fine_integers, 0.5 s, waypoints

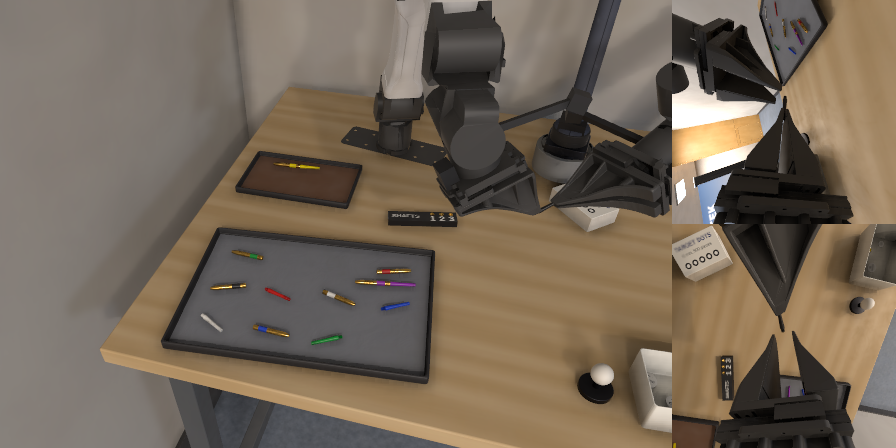R 319 -19 939, -13 42 -90, 80 58 16, 22. L 293 16 937, 74 -50 -45, -30 34 -89, 3. Camera 958 11 1398, -69 -33 -64, -43 90 0
31930,-1934,93856,-12221,-25048,-4737,2172,29294,1569,93722,-9566,20815,-12155,321

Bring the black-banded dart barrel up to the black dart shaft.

41563,-11309,93075,-13187,-26262,-4581,2172,29248,1522,93705,-9553,20894,-12121,0
